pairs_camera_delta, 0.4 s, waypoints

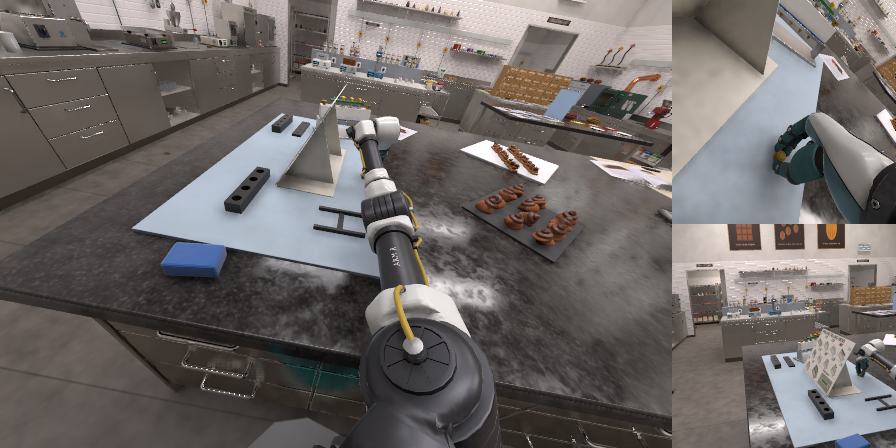R 116 -192 860, -14 76 63, 12 -62 77, 11, tips 15 33 125, 24 59 126, 6 59 126, -10 40 66, -22 39 60. Base. Head -58 34. Camera 408, 14 -76 -63

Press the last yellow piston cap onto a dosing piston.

position x=+0 y=+0 z=+0 grip=-11 thumb thumb_x=+3 thumb_y=+23 thumb_z=-10 index index_x=-2 index_y=-10 index_z=-4 middle middle_x=-1 middle_y=-10 middle_z=-5 ring ring_x=+0 ring_y=+0 ring_z=-2 little little_x=+1 little_y=+1 little_z=-2 | base forward=+0 left=+0 turn_left=+0.0
